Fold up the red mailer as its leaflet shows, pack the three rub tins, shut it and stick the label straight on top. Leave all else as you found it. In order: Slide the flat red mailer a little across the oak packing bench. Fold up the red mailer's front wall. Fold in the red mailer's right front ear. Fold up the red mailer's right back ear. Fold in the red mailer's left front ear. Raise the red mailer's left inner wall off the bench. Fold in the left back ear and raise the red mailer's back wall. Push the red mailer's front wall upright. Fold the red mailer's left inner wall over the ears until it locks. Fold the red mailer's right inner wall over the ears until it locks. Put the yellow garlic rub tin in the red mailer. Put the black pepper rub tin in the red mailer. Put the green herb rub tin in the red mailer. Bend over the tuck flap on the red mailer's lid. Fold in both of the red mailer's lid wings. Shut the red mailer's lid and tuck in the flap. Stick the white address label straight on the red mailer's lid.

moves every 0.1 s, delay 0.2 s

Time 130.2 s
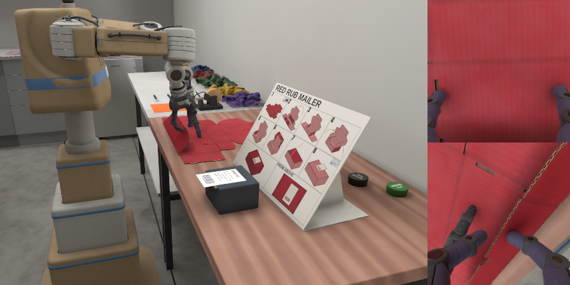C520 R471609588511595530424527441022t500477646i500516645e474526517 L480622615519598504527499404126t500576646i500425646e434530648

R475495494i500501501 Lt500494502i500508503
R474500493i500503501e500499503 Lt500492503i500510504
R475504493i500504501e500501504 Lt500494503i500509504
R477507494i500504501e499506506 Lt500495502i500507503
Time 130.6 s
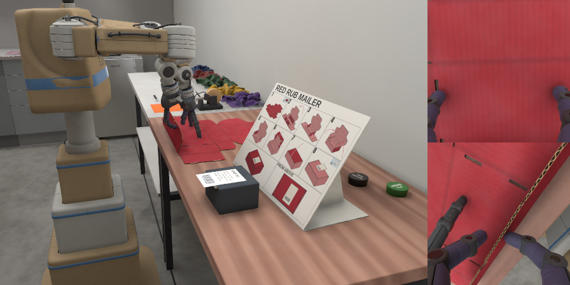C520 R463607585512595530424528441021t500477646i500515645e474525518 L480622615519598504527499404126t500576645i500425646e434530648

R479511495i500504501e499508507 Lt500491503i500512504
R484511496i500503501 Li500513504
R490506497
R496501499i500502500 Lt500492503i500510504
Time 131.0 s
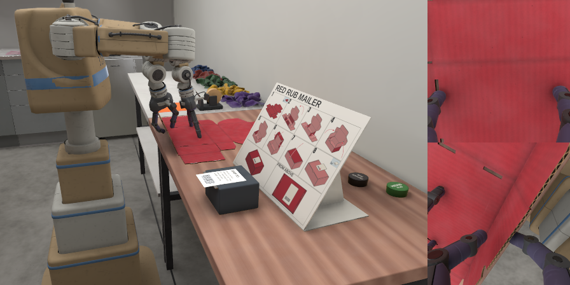C520 R454611583512595530424528441026t500477646i500520646e474528521 L480622615519598504527499404126t500576645i500425646e434530648

Ri500501500 Lt500494502i500507503
Lt500495502i500506503
Lt500496502i500505503
Li500504502
R500500500 Lt500493503i500509504
Lt500494502i500508503
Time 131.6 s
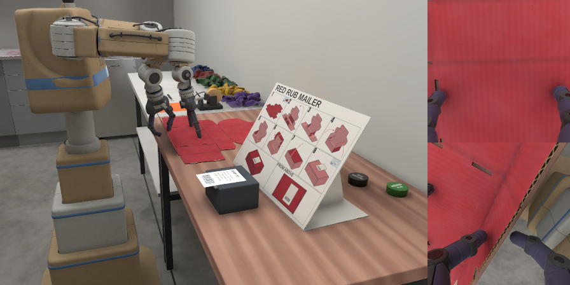C520 R452612582511595530424528441028t500477646i500522647e474528521 L480622615519598504527499404126t500576646i500425646e434530648

Li500507503
R500499500 Lt500495502i500506502
Lt500496502i500505502
Li500504502
R500499496502497498500 Lt500494502i500507503
R500499489506492495500 Lt500492503i500511504
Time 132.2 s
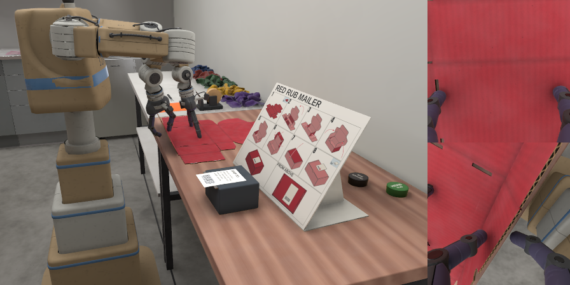C520 R452612582511595530424528441028t500477646i500522647e474529521 L480622615519598504527499404126t500576646i500425646e434530648

R501499483509488493500 Li500510504
R501499481510487492500 Lt500493503
R501499483510487492500
R501499483510486492500 Li500509503
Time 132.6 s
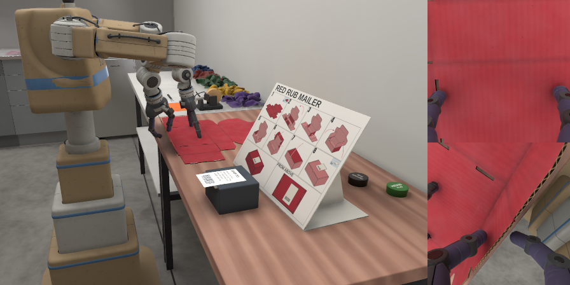C520 R453612577514591540435539435028t500477646i500522647e474533506 L480622615519598505527499404126t500576645i500425646e434530648

R501499483510486492500 Lt500494502i500508503
R501499483510487492500 Lt500495502i500507503
R501498483510487491500 Lt500493502i500509503
R502498483510486491500 Lt500492503i500511504
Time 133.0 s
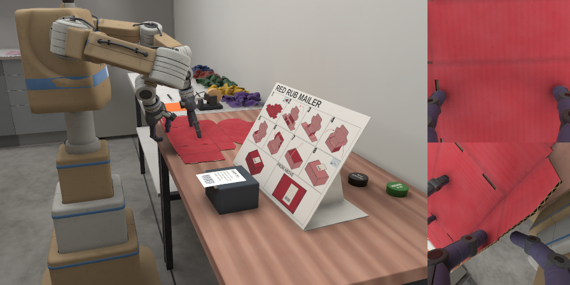C520 R453612570514582555454555430028t500477646i500522647e466542479 L480622615519598504527499404126t500576646i500425646e434530648

R502499483510486491500 L497511501
R502499483510486491500 Li500512504
R502499483510486491500 Lt500491503
R502499484510486491500 Li500514505
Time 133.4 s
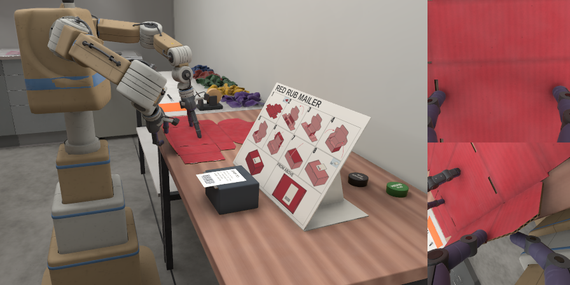C520 R454611563512572568475569432028t500477646i500522647e451544460 L480622615519598504527499404126t500576646i500425646e434530648

R508495489508489493500 Lt500489504i500516506
R518488498 Lt500488504i500517506
R526486505501497499500 Lt500489504i500516505
R531489509500495500500 Lt500491503i500513504
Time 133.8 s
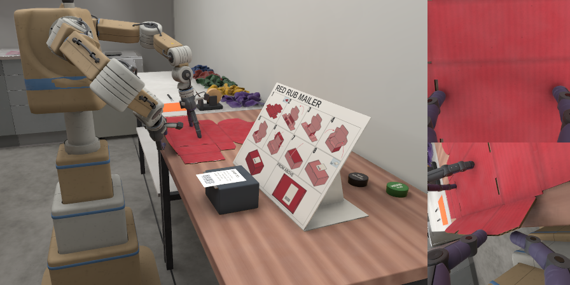C520 R457610557507562578495579438028t500477646i500522647e446540453 L480622615519598504527499404126t500575646i500425646e434530648

R530494512500492500500 Lt500493503i500510504
R526498515500489500500 Lt500494502i500509503
R519498519500487500500 Lt500492503i500512504
R511497523500486500500e525497529
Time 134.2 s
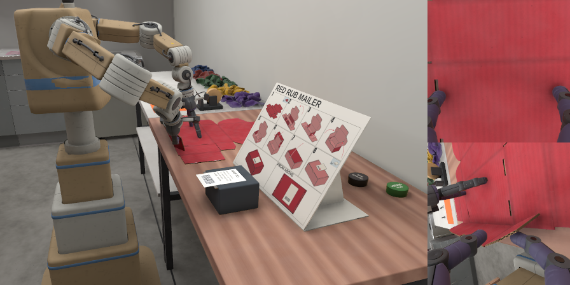C520 R470606561499561579500579439028t500477646i500522647e453540460 L480622615519598504527499404126t500576646i500425646e434530648

R501495526499486499500 Lt500490504i500514505
R491492526499486499500 Lt500488504i500517506
R481492523500486500500 Lt500489504i500515506
R474493521500485500500 Li500516505
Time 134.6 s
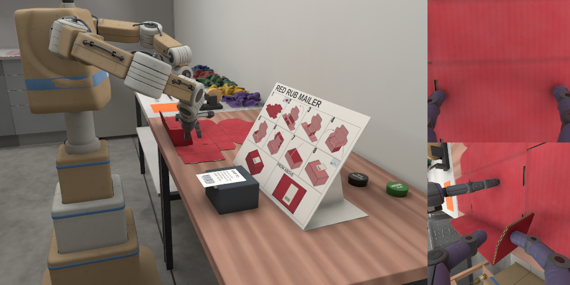C520 R473605571483562577513579440028t500477646i500522647e463538472 L480622615519598504527499404126t500576646i500425646e434530648

R471497517500489500500 Li500515505
R470501514500494500500i500499499 Lt500492503i500512504
R472506510 Lt500493503i500510504
R477508507
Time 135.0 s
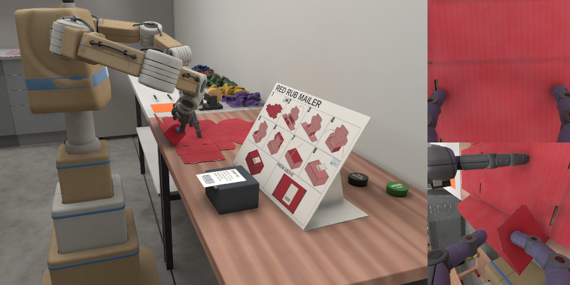C520 R462603579469562573524579443029t500477646i500523647e466539479 L480622615519598504527499404126t500576646i500425646e434530648

R490504503
R508496500
R520491494500502500500 Li500509503
R524490486500504500500i500500501 Lt500494502
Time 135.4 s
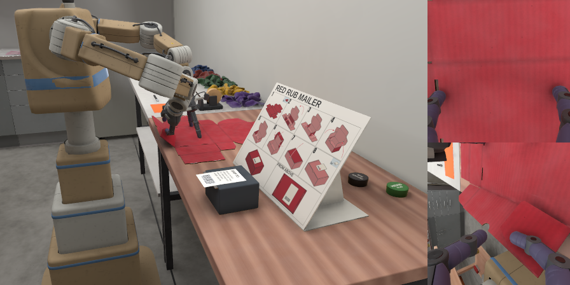C520 R455605581469562572524579444028t500477646i500521646e466541479 L480622615519598504527499404126t500576646i500425646e434530648

R521492481500507500500 Li500508503
R512497482500509500500 Lt500492503i500512504
R505500483500510500500 Lt500488504i500517506
R503501483500510500500 Lt500487504i500518506
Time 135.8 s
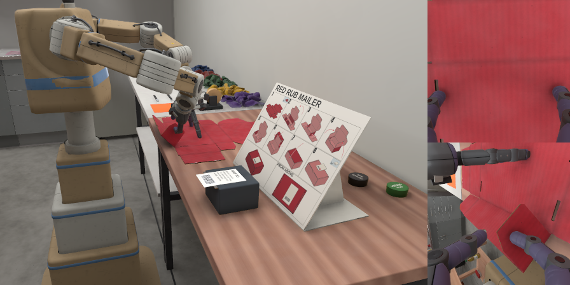C520 R465602574474561575520579442028t500477646i500522647e463538472 L480622615519598504527499404126t500576646i500425646e434530648

R509500478499508499500 Li500519506
R519500470498504499500 Lt500488504i500518506
R531501474495500498500 Lt500489503i500516505
R543502490490499495500 Lt500490503i500514505
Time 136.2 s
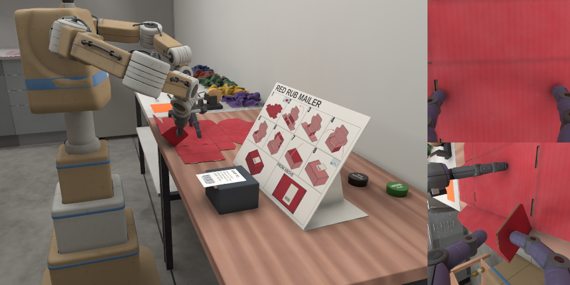C520 R469603565484562577513578439028t500477646i500522647e457537464 L480622615519598504527499404126t500575646i500425646e434530648

R550502505487498494500 Lt500491503i500513504
R550502512487498493500e529485543 Lt500493503i500511504
R549502513487499493500 Lt500494503i500510504
R549503513486499493500i500501500 Lt500492503i500511504
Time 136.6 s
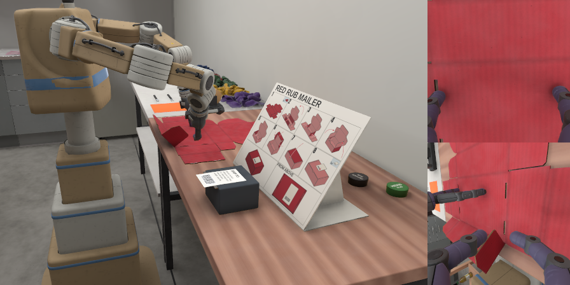C520 R488604561487573567519568429028t500477646i500522647e466532475 L480622615519598504527499404126t500576645i500425646e434530648

R545509512486499493500 Lt500491504i500513505
R537519511486499492500 Lt500490504i500515505
R525520508489500493500
R511511505494500496500
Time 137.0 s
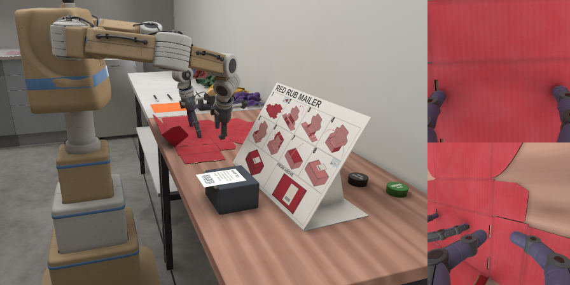C520 R508608565493585552526551418028t500477646i500522647e474528498 L480622615519598504527499404126t500576646i500425646e434530648

Lt500490503i500514505
R499499500 Lt500491503i500512504
Lt500493502i500509503
R499503501 Lt500491503i500513504
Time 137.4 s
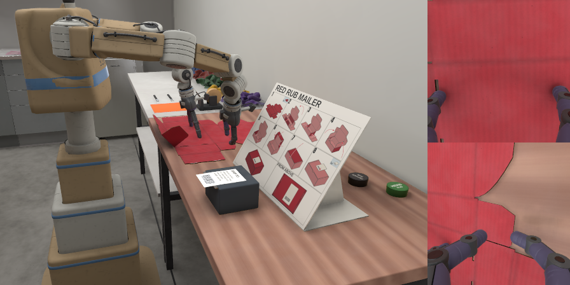C520 R513613567497589545528544415028t500477646i500522647e474528503 L480622615519598504527499404126t500576646i500425646e434530648

R499511502 Lt500490503i500515505
R499515502 Li500514505
R499514501 Lt500492503i500511504
R498509504 Lt500494503i500509504
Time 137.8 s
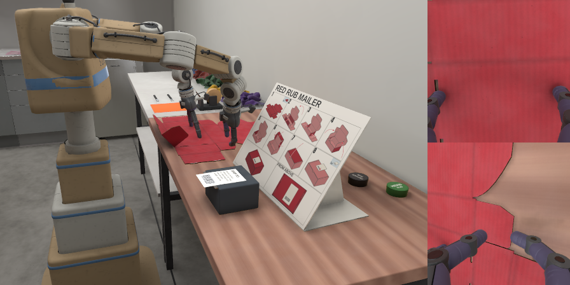C520 R513616567497589545528544415028t500477646i500522647e474531505 L480622615519598504527499404126t500576645i500425646e434530648

R496503507 Lt500495502i500507503
R497500508 Lt500496502i500506503
R497499508 Lt500493503i500511504
R497498506 Lt500489504i500516506
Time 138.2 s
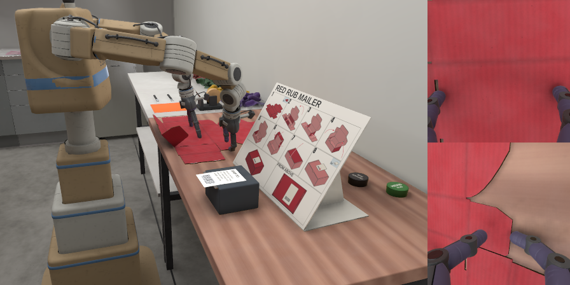C520 R513620569497589545528544415028t500477646i500522646e474533507 L480622615519598504527499404126t500576645i500425646e434530648

R498498506i500499500
R498495505500500500500i500497500 Li500516505
R498491505498500498500i500496500 Lt500491503i500514505
R497487506495500495500i500494500 Lt500493503i500511504
